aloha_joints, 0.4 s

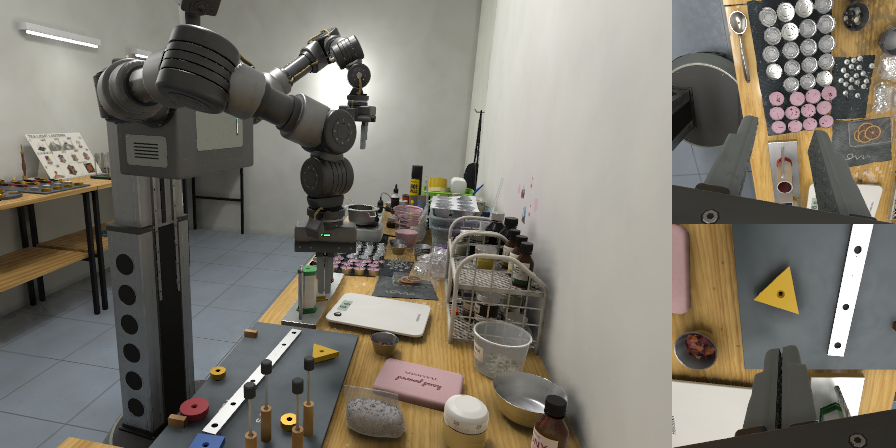R joints 98 35 -116 97 -68 4 41, 536 -288 146, 1 0 -100, -94 -34 -1, 1. L joints 146 49 -131 129 -72 29 -118, 399 350 371, 0 0 -100, 98 -18 0, 40. Torso joints 759. Base. Camera 803 -1037 461, -31 92 -24, 95 32 4
[2.546, 0.854, -2.288, 2.254, -1.262, 0.508, -2.066, 0.36, 1.710, 0.618, -2.021, 1.695, -1.187, 0.062, 0.715, 0.01, 0.759, 0.000, 0.000, 0.000]

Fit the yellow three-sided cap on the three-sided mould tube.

[2.547, 0.855, -2.288, 2.255, -1.263, 0.507, -2.067, 0.36, 1.584, 0.607, -2.049, 1.553, -1.096, 0.014, 0.611, 0.54, 0.759, 0.000, 0.000, 0.000]
